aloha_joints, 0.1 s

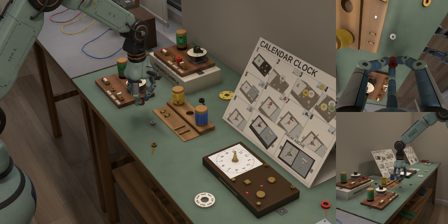R joints -9 25 98 -3 47 -158, 481 76 88, 0 -1 -100, -98 21 0, 16, tips 0 -15 146, 15 9 147, -14 8 146. Torso joints 221. Camera -102 -1228 979, 38 74 -56, 87 -50 -6
[-0.156, 0.439, 1.716, -0.046, 0.820, -2.750, 0.11, 0.000, -0.015, 0.146, 0.015, 0.009, 0.147, -0.014, 0.008, 0.146, 0.221]

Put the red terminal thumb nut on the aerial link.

[-0.270, 0.456, 1.691, -0.057, 0.826, -2.903, 0.01, 0.000, -0.005, 0.142, 0.001, 0.001, 0.139, 0.000, 0.001, 0.138, 0.221]
